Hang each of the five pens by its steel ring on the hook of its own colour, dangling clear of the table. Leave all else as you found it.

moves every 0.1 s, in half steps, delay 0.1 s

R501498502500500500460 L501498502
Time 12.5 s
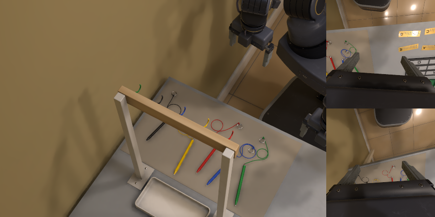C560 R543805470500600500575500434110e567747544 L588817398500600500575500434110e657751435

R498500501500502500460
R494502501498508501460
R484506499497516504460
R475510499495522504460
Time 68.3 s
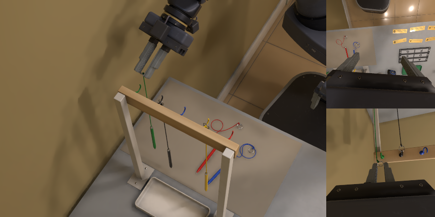C560 R472734406445550433577500436017e542727511 L588777398500600500575500434110e657711435

hold
hold
hold
hold
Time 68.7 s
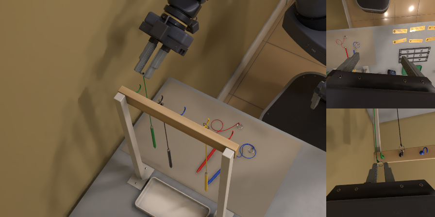C560 R472734406445550433577500436017e542727511 L588777398500600500575500434110e657711435

R499498498
R496500493
R495510489
R494520487
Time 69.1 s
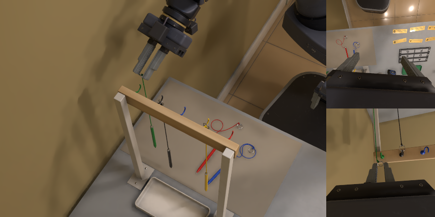C560 R471735405445550433577500436017e541729508 L588777398500600500575500434110e657711435

R496524491
R497528495
R499524498
R500520500
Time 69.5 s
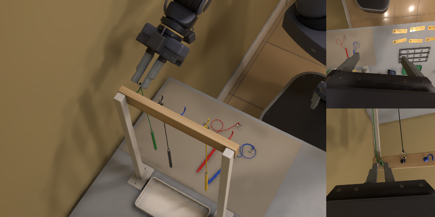C560 R469741403445550433577500436017e540730508 L588777398500600500575500434110e657711435

R500512500
R500506500
hold
R504500503
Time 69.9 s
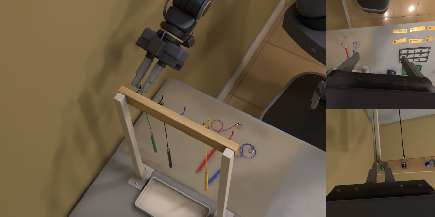C560 R469743402445550433577500436017e540731508 L588777398500600500575500434110e657711435

hold
hold
hold
hold
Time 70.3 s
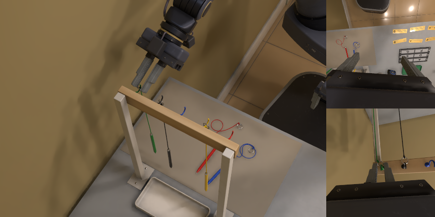C560 R469743402445550433577500436017e540730508 L588777398500600500575500434110e657711435

R503498501
hold
R503498501500500500517
hold
hold
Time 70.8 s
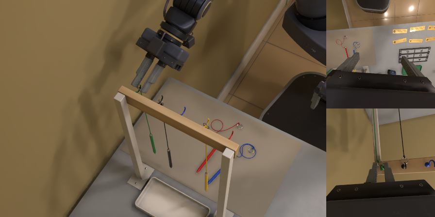C560 R469743402445550433577500436017e540731508 L588777398500600500575500434110e657711435

hold
hold
hold
hold
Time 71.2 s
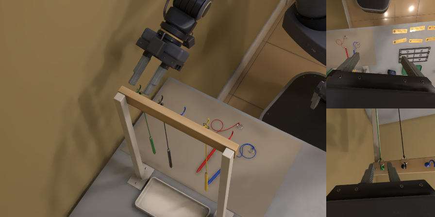C560 R469743402445550433577500436034e540731508 L588777398500600500575500434110e657711435

hold
hold
hold
hold
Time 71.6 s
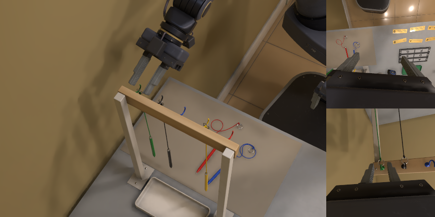C560 R469743402445550433577500436034e540731508 L588777398500600500575500434110e657711435

hold
hold
hold
hold
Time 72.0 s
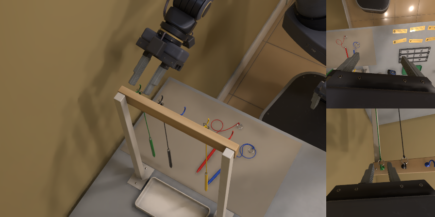C560 R469743402445550433577500436034e540731508 L588777398500600500575500434110e657711435

hold
hold
hold
hold
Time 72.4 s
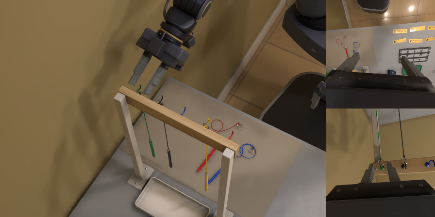C560 R469743402445550433577500436034e540731508 L588777398500600500575500434110e657711435

hold
hold
R510500511
R519504522
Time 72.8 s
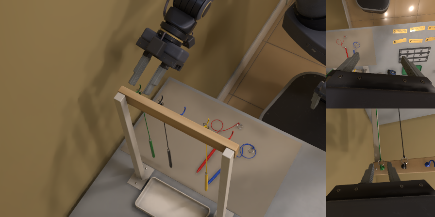C560 R470743403445550433577500436034e540730509 L588777397500600500575500434110e657711435

R536516533504500498500
R553532536508500494500e512470548
R567552536513500489500e513474540
R578568531515498486500
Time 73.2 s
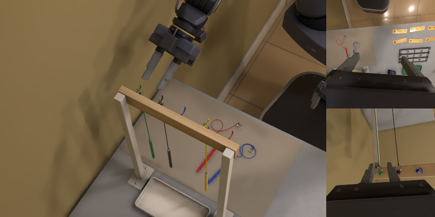C560 R478749409446554435577500436034e542724517 L588777398500600500575500434110e657711435

R581578525517498485500
R579580519518500487500
R576582514518500487500
R575584512517500485500
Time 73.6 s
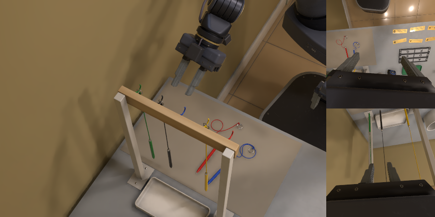C560 R497769414454569444578500437034e548719522 L588777398500600500575500434110e657711435

R573584509517498485500
R575588508518498487500
R572586505518500487500
R569588504517500485500
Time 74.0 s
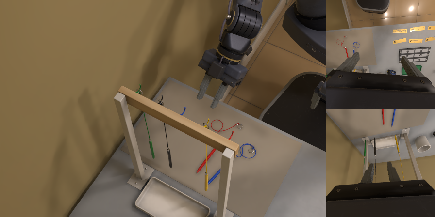C560 R513788416462580453578500437034e549719518 L588777398500600500575500434110e657711435

R566590503517500485500e489520463
R566590503518498487500e489524459
R565590501516498488500e492526453
R564592498515500486500
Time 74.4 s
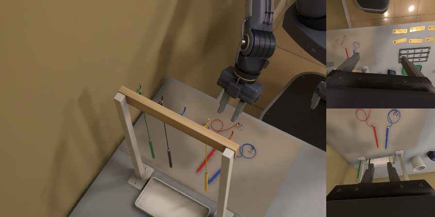C560 R527809416471589464578500438034e547724509 L588777398500600500575500434110e657711435

R559594498515500486500
R555596498518500487500
R552596497518498487500
R547594495515498486500
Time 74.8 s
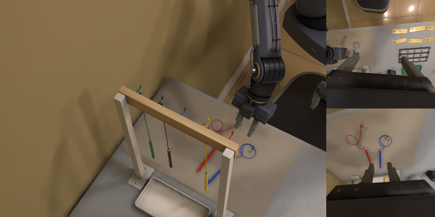C560 R538827415479595475578501438034e546730499 L588777397500600500575500434110e657711435

R533586495513500489500e489558450
R522572494510500493500e489554459
R511552495505500496500
R505532496
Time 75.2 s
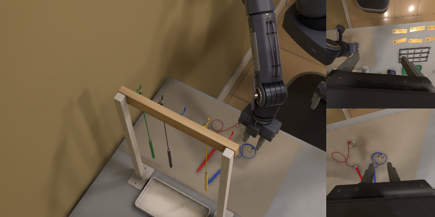C560 R545846414487598484579500438034e545742488 L588777397500600500575500434110e657711435

R500514500
R501502502
hold
hold
R502504499
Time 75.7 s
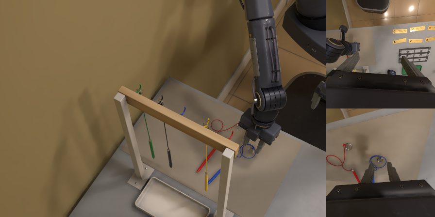C560 R545849413487598483579500438034e544744486 L588777397500600500575500434110e657711435

R502510499
R501516497
R500520496
R501520497
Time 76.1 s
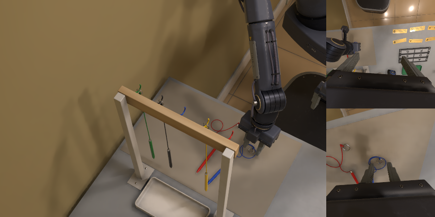C560 R545852412487598483579500438034e544747484 L588777397500600500575500434110e657711435

R502514499
R501508502
R501506502
hold
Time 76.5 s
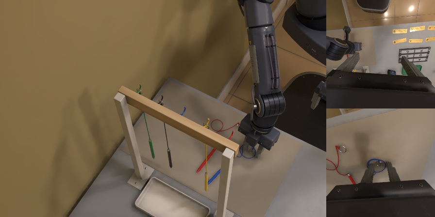C560 R545855412487598483579500438034e544748483 L588777397500600500575500434110e657711435

hold
hold
R497498504500500500497
R495498507500500500496
hold
